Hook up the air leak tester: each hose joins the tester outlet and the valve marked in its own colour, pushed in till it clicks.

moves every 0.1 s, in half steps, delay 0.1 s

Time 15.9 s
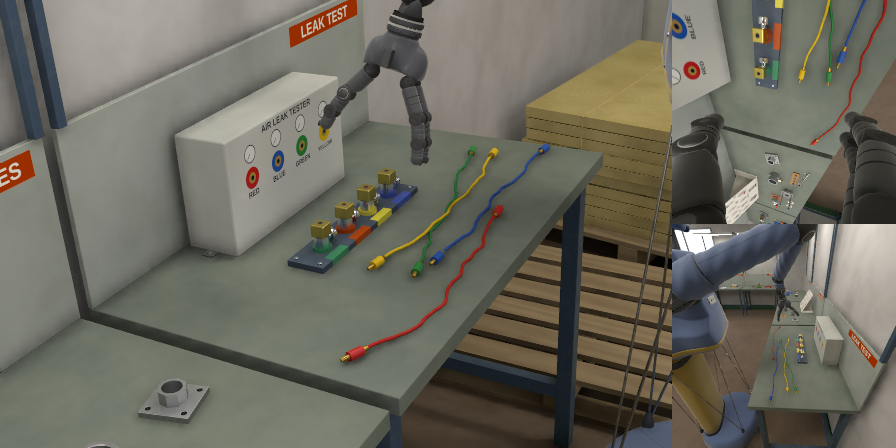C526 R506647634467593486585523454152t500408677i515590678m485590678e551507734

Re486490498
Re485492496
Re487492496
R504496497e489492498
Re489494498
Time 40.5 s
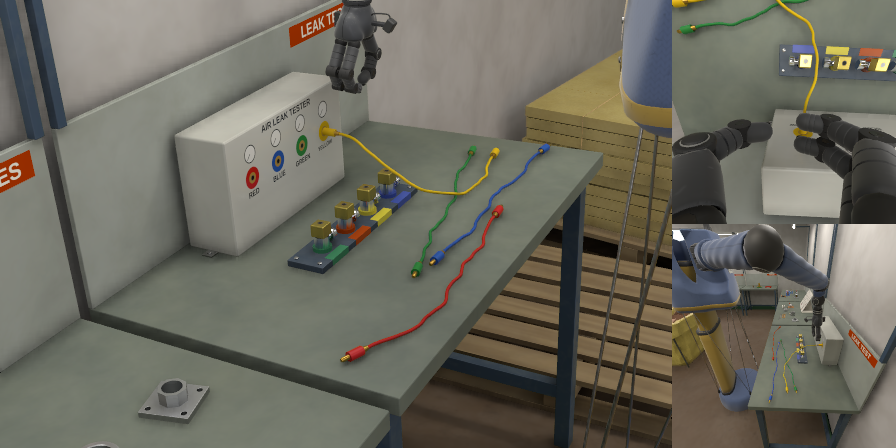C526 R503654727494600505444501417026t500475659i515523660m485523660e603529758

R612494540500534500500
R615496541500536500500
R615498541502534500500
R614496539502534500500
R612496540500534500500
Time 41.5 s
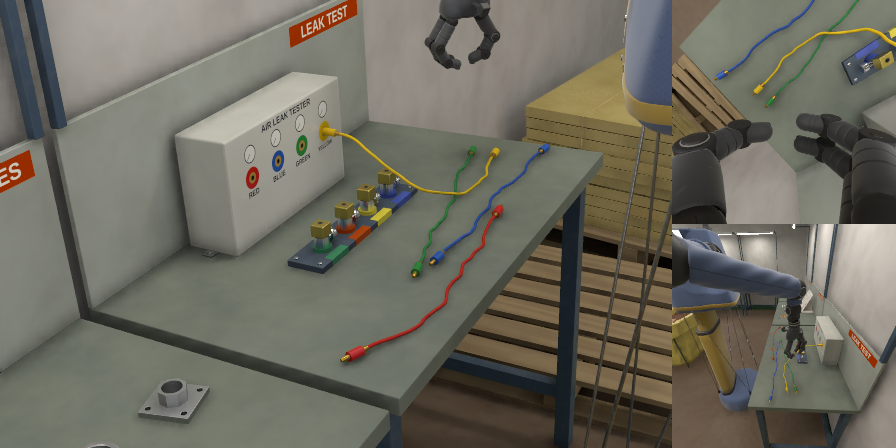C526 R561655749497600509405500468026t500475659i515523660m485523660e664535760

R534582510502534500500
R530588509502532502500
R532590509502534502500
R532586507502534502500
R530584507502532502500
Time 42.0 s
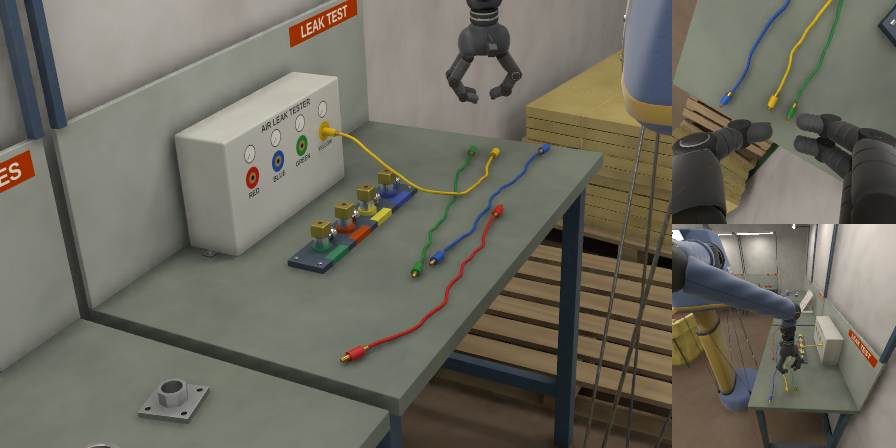C526 R571678754500599510400500501026t500475659i515523660m485523660e663538760

R525578506502528502500e468512505
R519558505502522502500e476508504
R513534504500514502500e490512500
R510514498500508500500e500510500
hold
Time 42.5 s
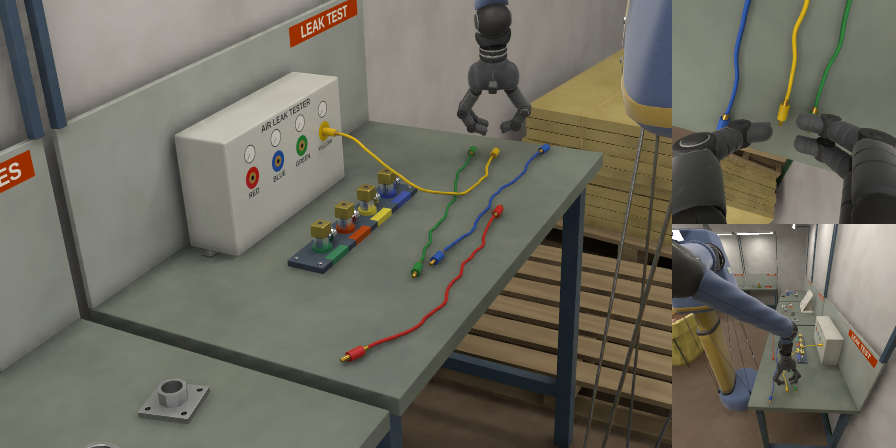C526 R577697756503599511403500524026t500475659i515523660m485523660e658542760

R499496496
hold
R502500498
R501512496500498500500
R499526494
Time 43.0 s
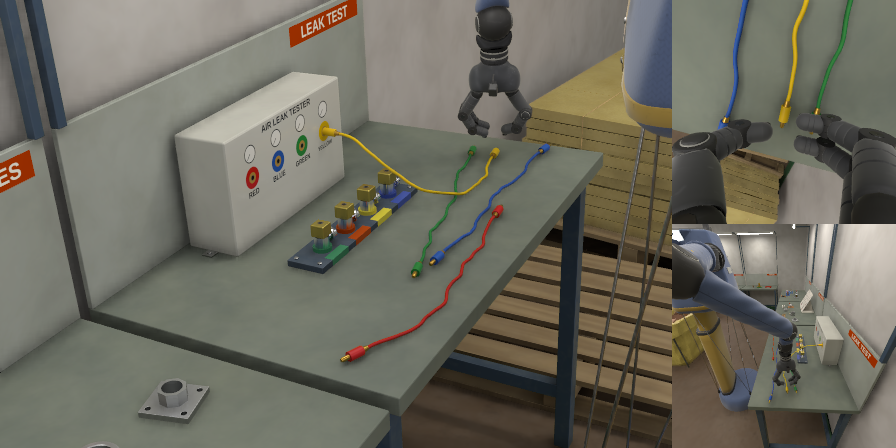C526 R577698756503599511403500526026t500475659i515523660m485523660e657542760

R499542494500498500500
R497550492
R499544492500498500500
R499532494
R501518494
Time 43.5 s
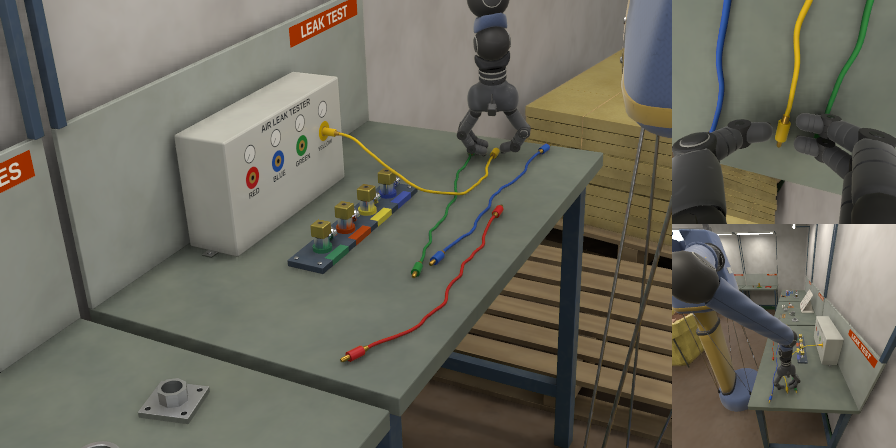C526 R577709755503599511403501524026t500475659i515523660m485523660e649546761

R503514495
hold
hold
Rt500504500i500498502m500496500
R504500497i500497502m500495500
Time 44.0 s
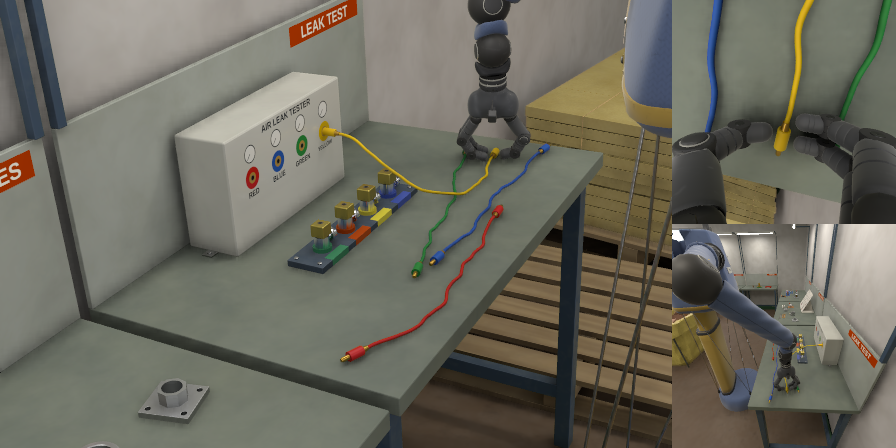C526 R576712754503599511403500524025t500475658i515522658m485523660e648547761

Rt500504500m500495500
Rt500503500i500497502m500495500
Rt500503500i500497502m500495500
Rt500503500i500497502m500495500
Rt500504500i500497501m500495500
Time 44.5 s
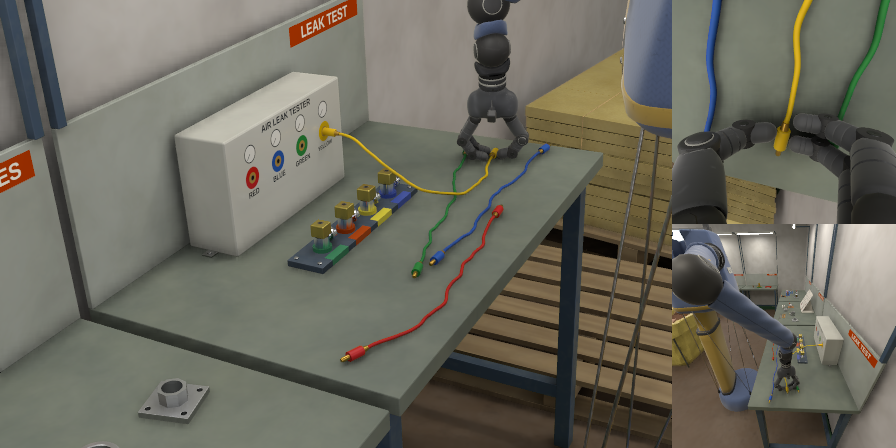C526 R576712754502599510403500524016t500480659i515520658m485517660e648547761

R504500497t500499500i500497501m500501500
Ri500497502m500501500
Ri500496502
hold
Ri500496501
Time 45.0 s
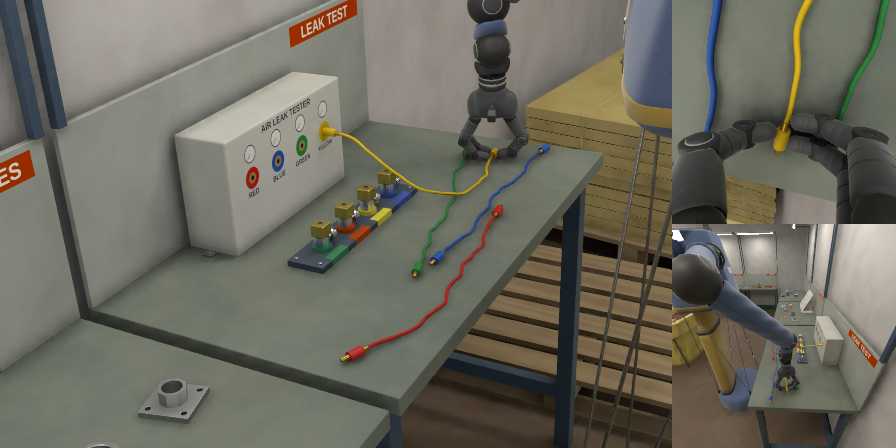C526 R576712754502599511403500524013t500480659i515516659m485515660e648547761

Ri500496501
Ri500496501
R502498498i500496501
R500498498500498500500i500496501
Ri500496501
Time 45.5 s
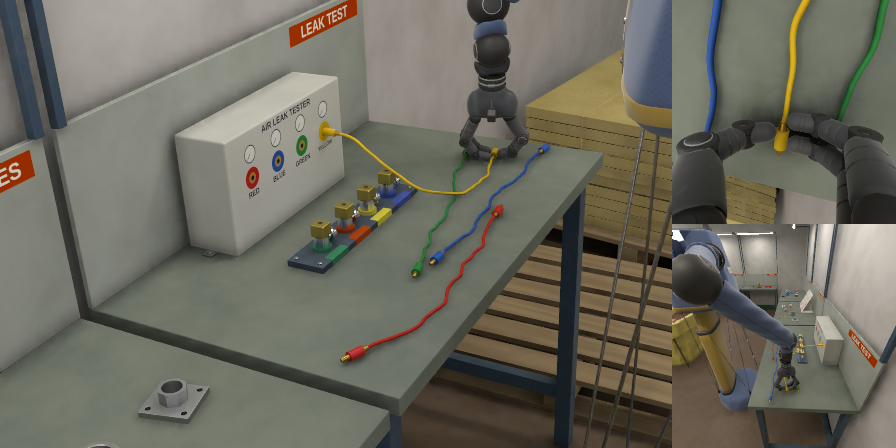C526 R576712754503599510403500524012t500479659i515512659m485515660e648547761

R504494497t500503499i500499500m500498499
R503488495500500500500t500509496i500496498m500494497
R497474492496504503500t500513493i500492495m500490495
R487450486489510504500t500514493i500490495m500489495
R478428477479518508500i500490494
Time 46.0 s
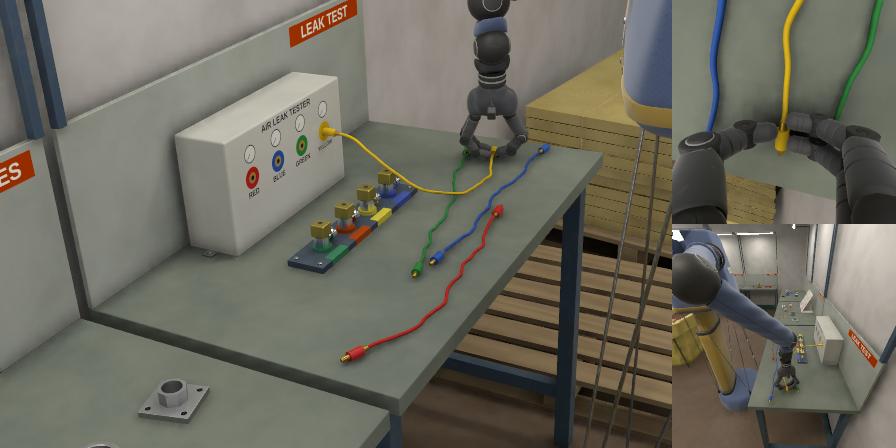C526 R575709754502600509403499525008t500482658i515511660m485514660e650547761

R469410471470526513500
R464400468463530519500
R459400462459532523500t500513493i500489494
R452414455460534525500
R442434445462534529500
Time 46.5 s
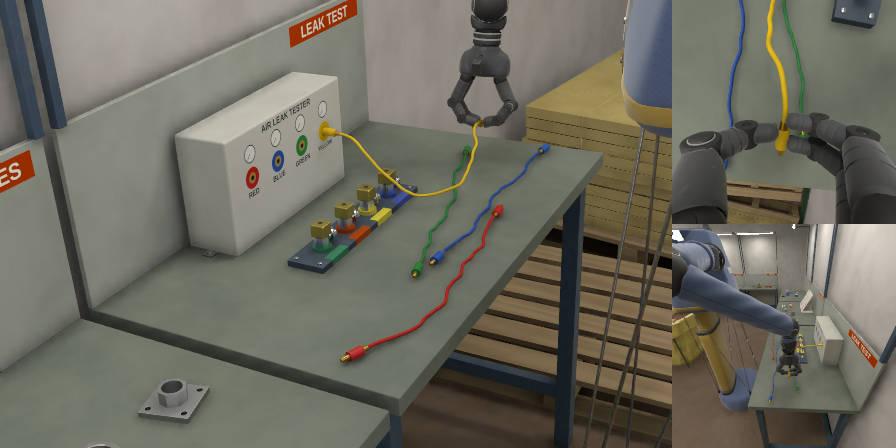C526 R566686746487598483412496547007t500483658i515511660m485514660e667540759

R432458432465534532500
R424480422465534534500
R421492418468532536500
R421494418470530540500
R423494420474530541500
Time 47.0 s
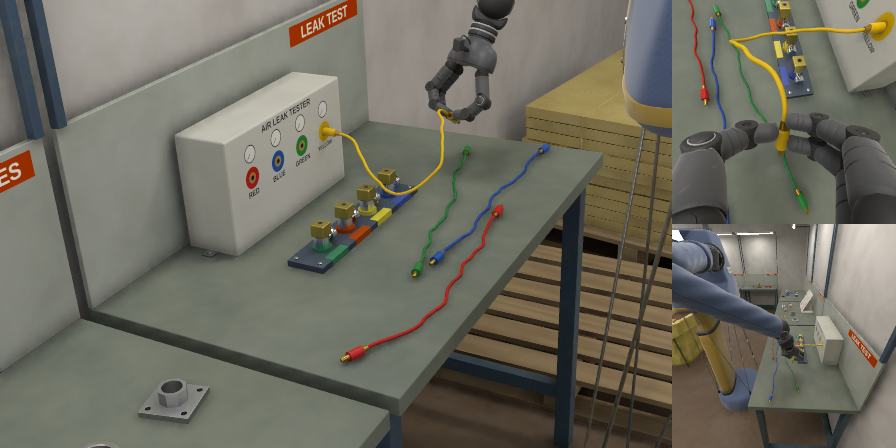C526 R546676728453580463432494573007t500483658i515511660m485514660e674539757

R430496421478530540500e453524512
R430496423480530540500
R426494421483530543500
R430500421485530543500
R433500426487528541500
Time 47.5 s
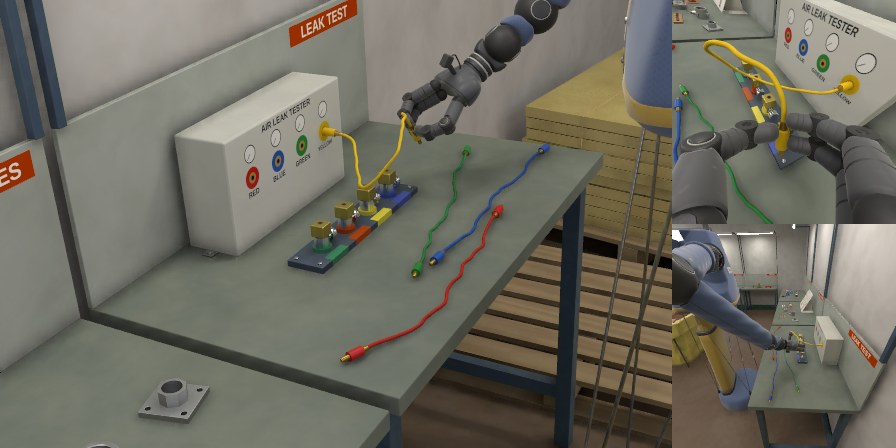C526 R527675709423554466453490588007t500483658i515511660m485514660e660547760

R437502430491526540500e381604490
R440506433492524538500
R439516439496522533500
R445522449498518525500
R459518464498510514500
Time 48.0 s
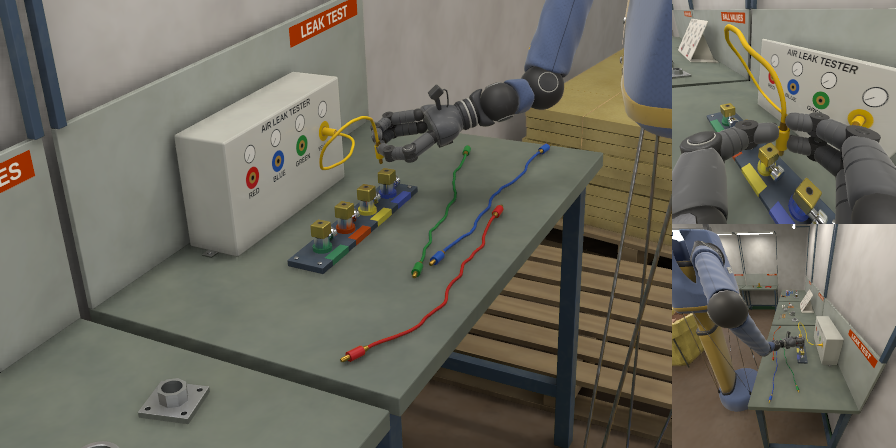C526 R506676691403519483480487597007t500483658i515511660m485514660e631574756

R476512480
hold
R499500496500502502500
hold
hold
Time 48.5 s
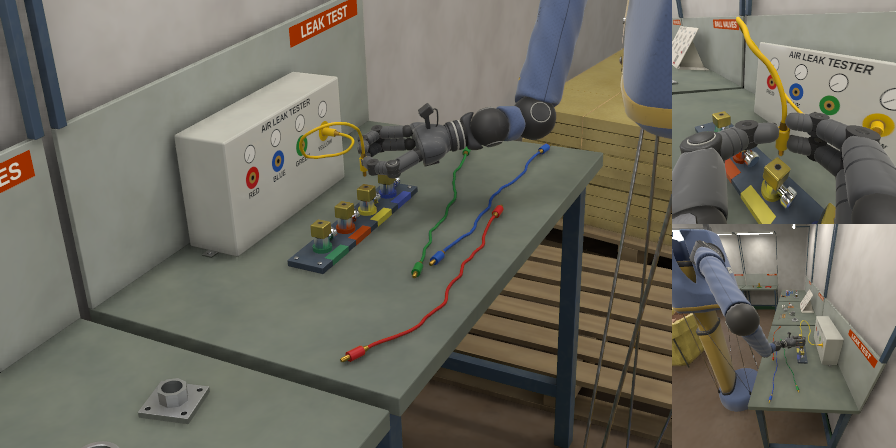C526 R500679686402513487485487598007t500483658i515511660m485514660e623584752

hold
R502506500494500499500
R505516503488500500500
R507520503486500500500
R504520501488500500500
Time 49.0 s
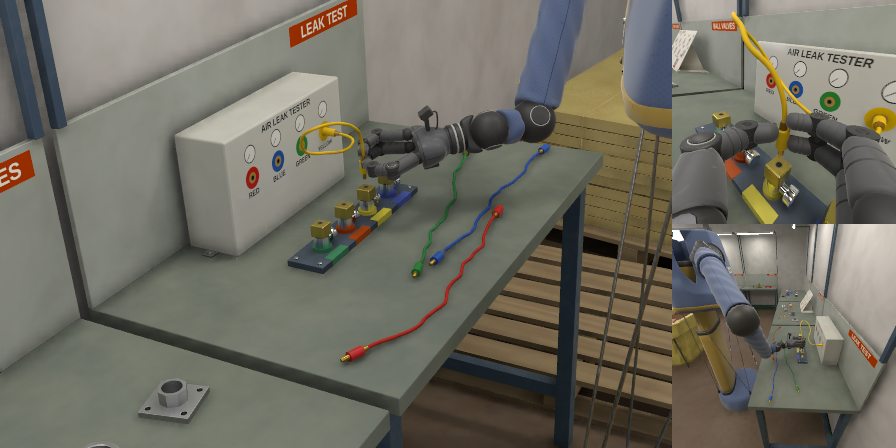C526 R500681687402512487486491599007t500483658i515511660m485514660e623585751

R498516500494500499500
R496514499
R500512498
R504510497
hold
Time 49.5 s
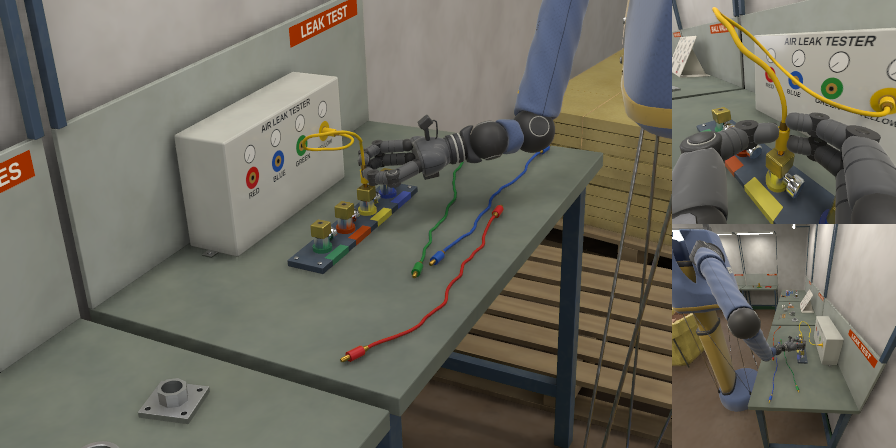C526 R500686687402512486485497599007t500483658i515511660m485514660e622589750

hold
hold
hold
R502508498
R502520498
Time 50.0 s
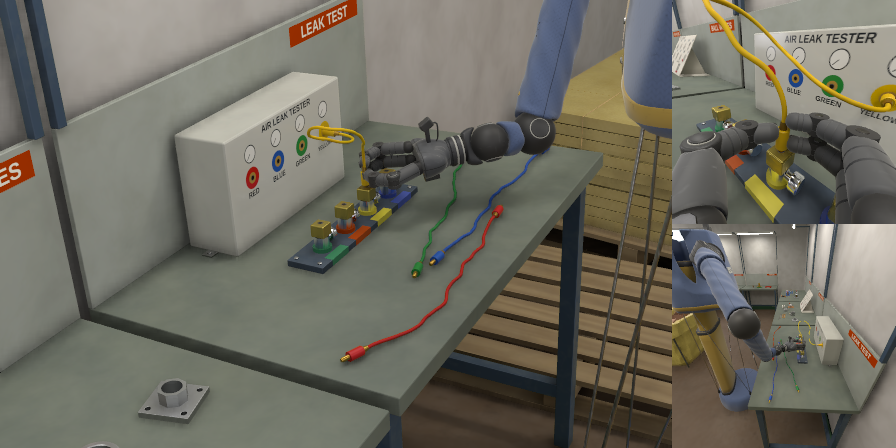C526 R500687687402512486485497599007t500483658i515511660m485514660e622589750

R502526498
R502526498
R502526498
R502522498
R502508498
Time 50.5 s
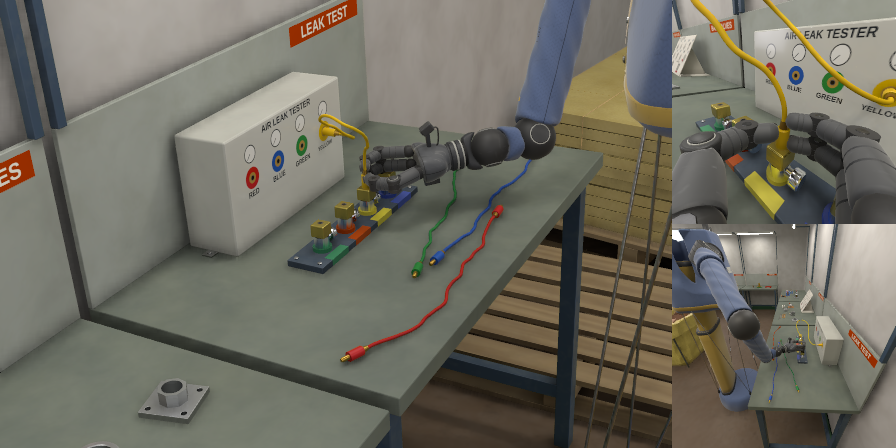C526 R500689687402511486486497599007t500483658i515511660m485514660e621592749

R502494498e501492504
R500492498500500500500
R500494498
hold
hold
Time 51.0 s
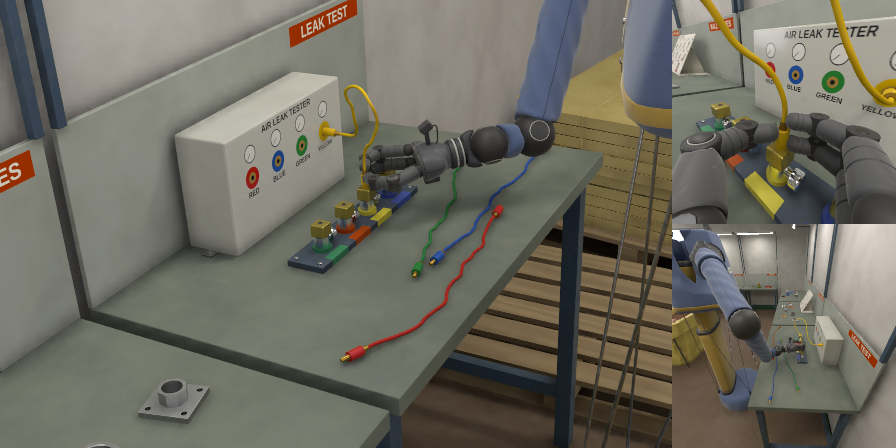C526 R500689688402512486486497599007t500483658i515511660m485514660e622590749

hold
hold
hold
hold
hold
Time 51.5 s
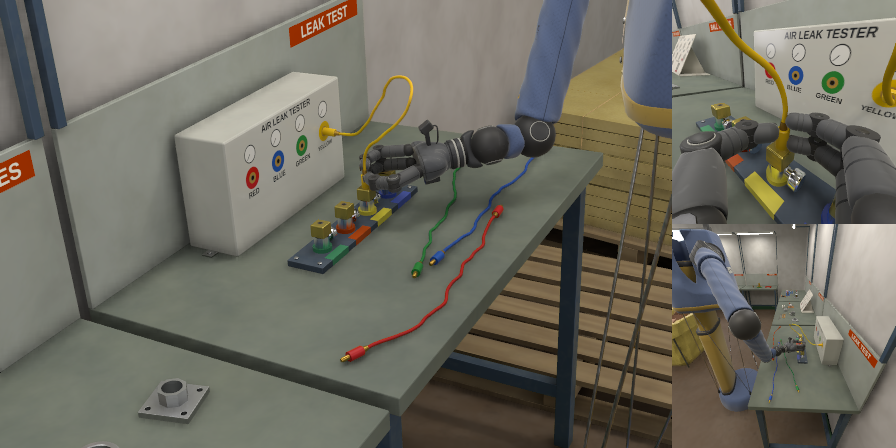C526 R500689688402512486486497599007t500483658i515511660m485514660e621590749

hold
hold
hold
hold
hold
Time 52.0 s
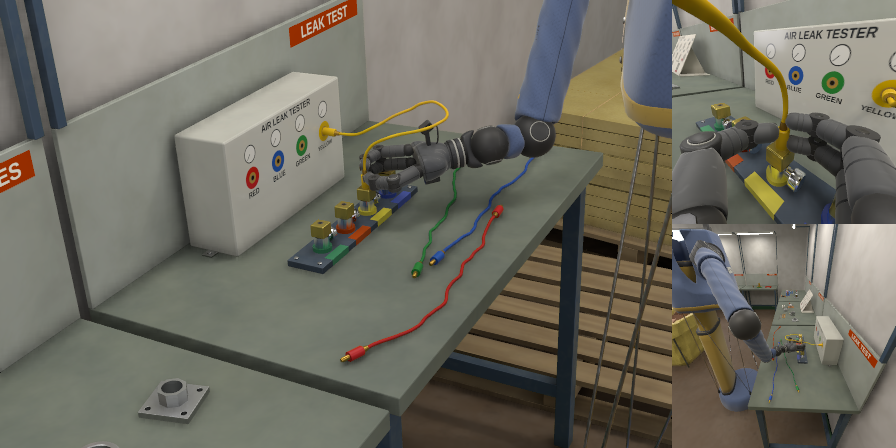C526 R500689688402512486486497599007t500483658i515511660m485514660e621590749

hold
hold
hold
hold
hold
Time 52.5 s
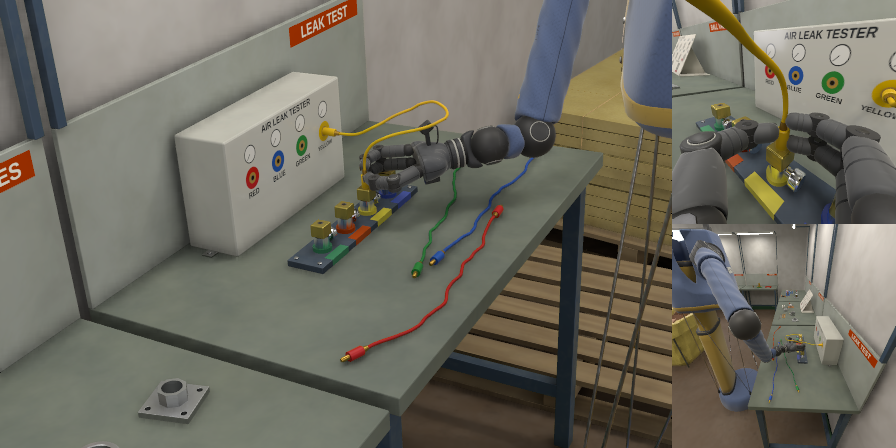C526 R500689688402512486486497599007t500483658i515511660m485514660e621590749

hold
R502498498t500512494i500490495
Rt500505497i500497497m500496497
R500498498t500497500i500507499m500505499
Rt500492502i500510500m500509500
R502498500t500492502i500512500m500509500
R506496499t500493502i500508501
R514494498t500498499i500503500m500502500
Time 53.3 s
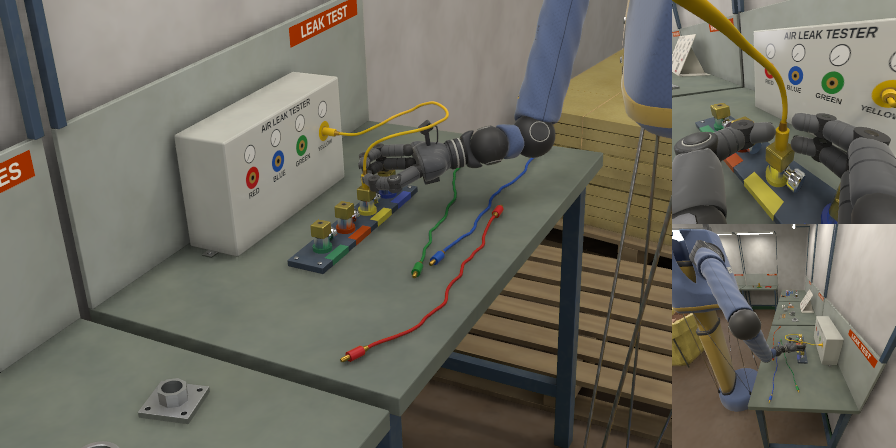C526 R500689688402512486486497599021t500477659i515520660m485521660e621590749

R522490500t500501499
R539484503502494498500
R554480507501484494500e565456523
R565476511504468485500
R567476515507454479500e584390539
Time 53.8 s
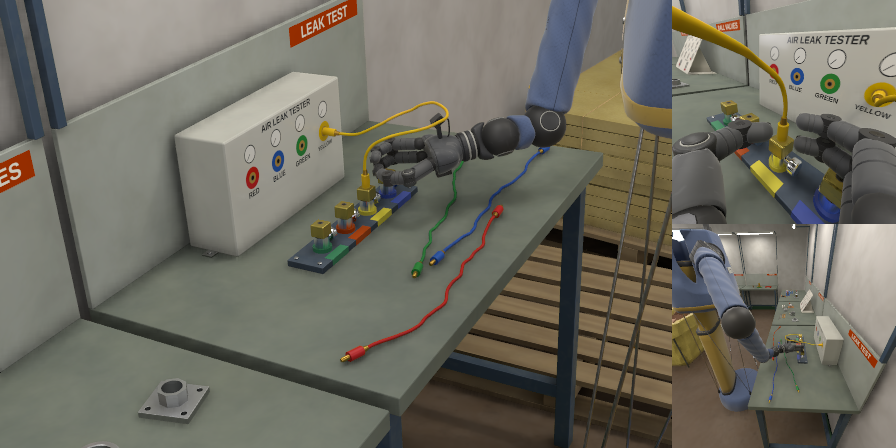C526 R508686689403514481481497598025t500476659i515523660m485523660e630585752

R559474512508446478500e586394530
R552472509510444478500e581406521
R541462505512444478500e561418514
R530454499515446479500e542434509
R522448496515448481500
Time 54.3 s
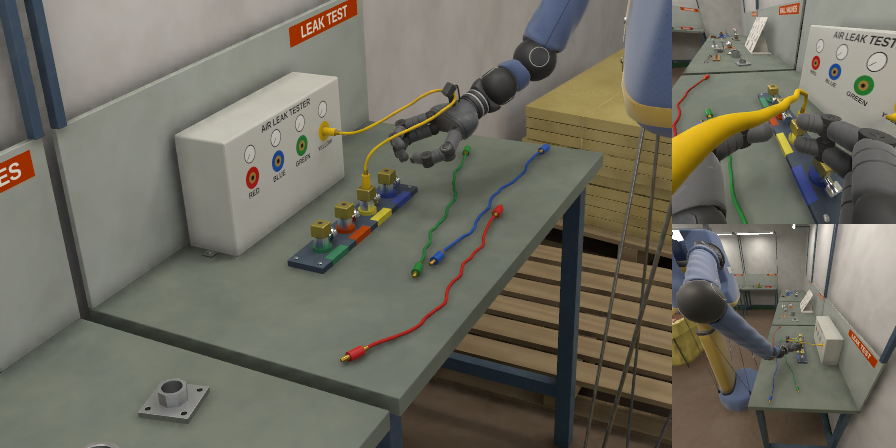C526 R522681690422532447443496582025t500476659i515523660m485523660e650560759

R517444493517448483500
R513440492520448484500
R512434490520448486500
R514430487523446490500
R516424485525444494500i500495498
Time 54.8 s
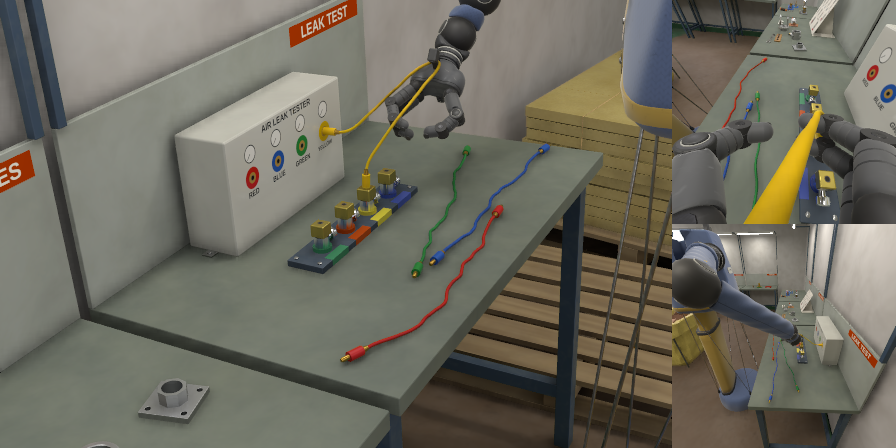C526 R528668688464554424410499543027t500476659i515527662m485523660e649549761

R514420477529440501500i500491497
R514418465532436509500i500487496e405456502
R507426446533434517500i500485495e393452494
R497452436539434524500i500494498e382460486
R482486428536434518500i500501500e355482472
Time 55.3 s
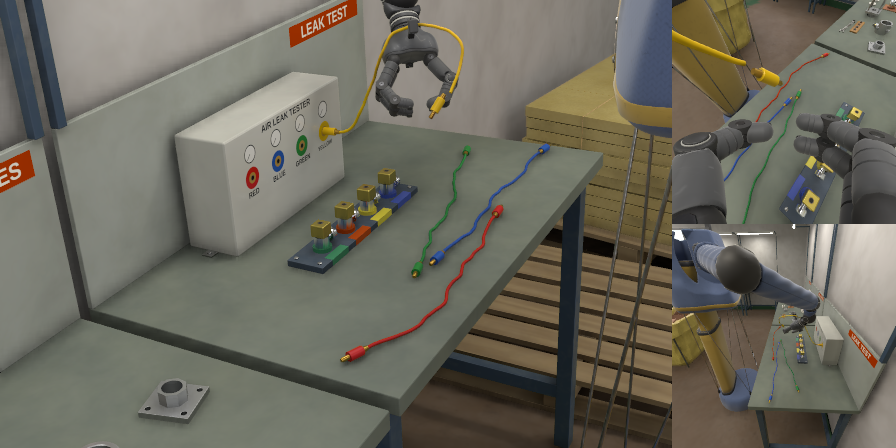C526 R531653681510571430401502488024t500476659i515521659m485523660e621541761

R466494429531436517500i500503502e346482465
R463500427529436517500e348474455
R470496418528432522500i500502501
R476488409529430528500
R484480403530426535500
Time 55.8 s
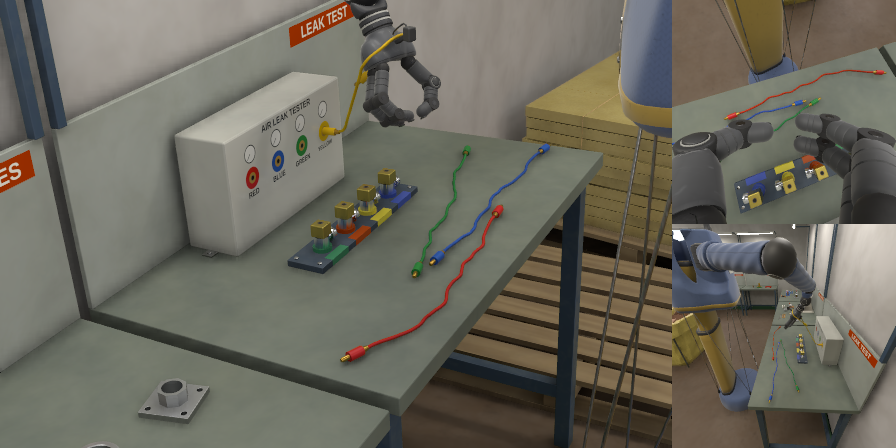C526 R525654664532586460423499436024t500476659i515522660m485523660e582536751

R485472397532422545500
R483478397530420548500
R482500416523424543500
R483524438515426540500
R493542459506430535500
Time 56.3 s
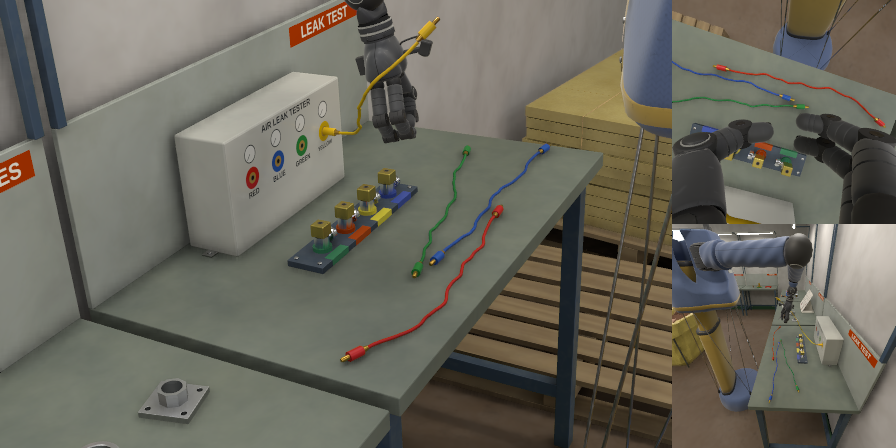C526 R520652641520598493477498403024t500476659i515523660m485523660e553530734

R503556471499432533500
R510566474496432527500
R511570472497430519500
R509568468498430511500e500550498
R507570468497430505500e496544490
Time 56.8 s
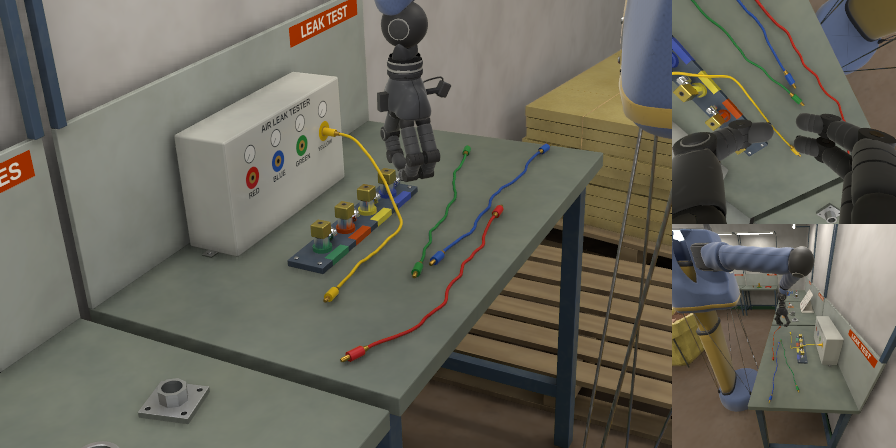C526 R519668634496600498541500409025t500476659i515523660m485523660e548541730

R506570473498430500500
R506572477498428500500
R506568477498430500500
R508564478500434500500e484536480
R507554479500444502500e484528480
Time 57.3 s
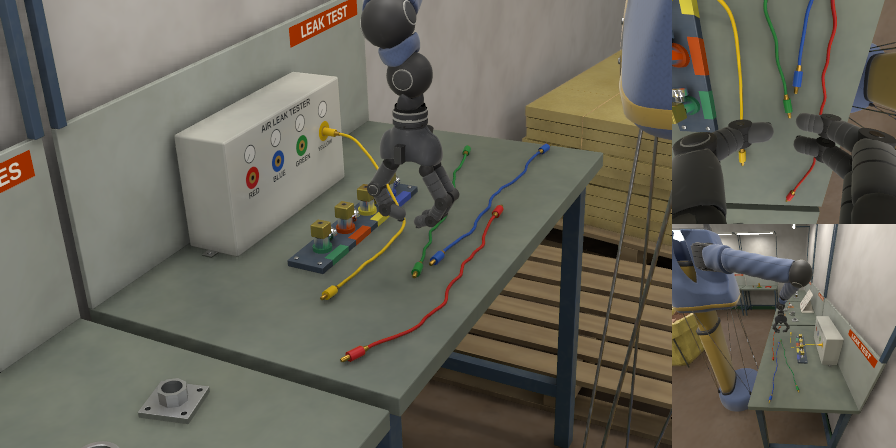C526 R520688627498600495589499454025t500476659i515523660m485523660e544553724

R503536483498460502500
R503518491500478500500
R503506495500492500500
hold
hold
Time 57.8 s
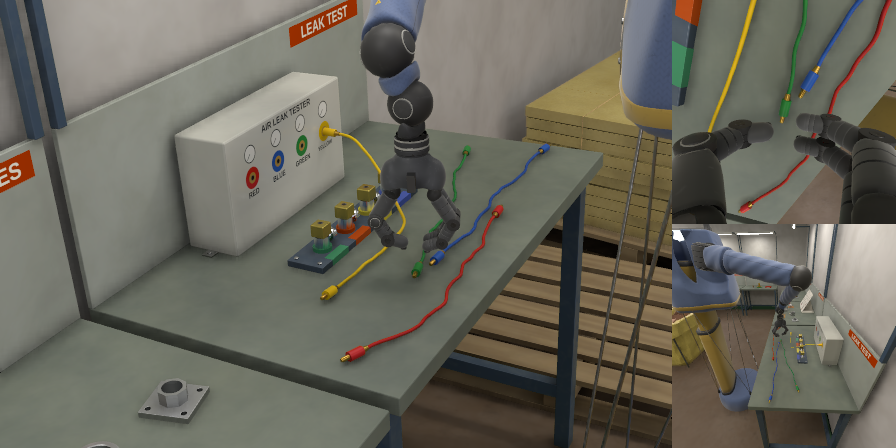C526 R521697624499600494599500485025t500476659i515523660m485523660e540558720

R502496498500500500500
R500504498
R500514500
R500526502
R498532502500502502500
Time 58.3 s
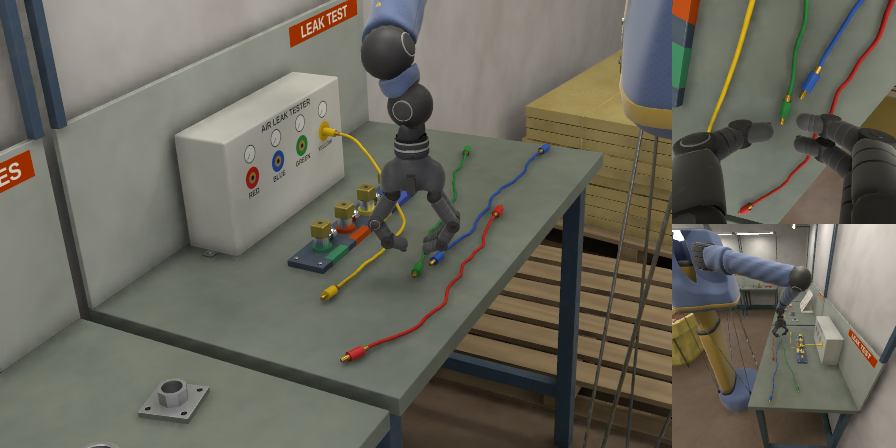C526 R521699624500600494599500485025t500476659i515523660m485523660e541559720

R498534502
R502530500
R502522498
R502514498
R502508498
